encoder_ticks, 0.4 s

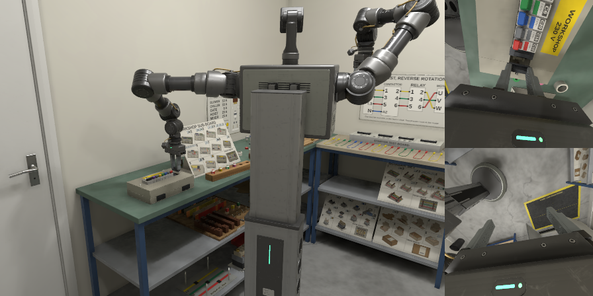R joints -30 146 61 116 -77 47 101, 418 -259 532, 0 0 -100, 90 -44 0, 110. L joints 79 114 -122 121 -51 -16 73, 117 586 104, 0 0 -100, 29 96 0, 31. Torso joints 902. Base. Camera -1302 -301 635, 89 39 -25, 40 -92 -1
1706,3712,2747,3368,1168,2581,3193,110,2948,3348,663,3423,1471,1868,2874,31,902,0,0,2048

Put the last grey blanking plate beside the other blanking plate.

1705,3712,2746,3368,1169,2580,3194,110,2968,3348,639,3416,1475,1863,2866,0,903,0,0,2048
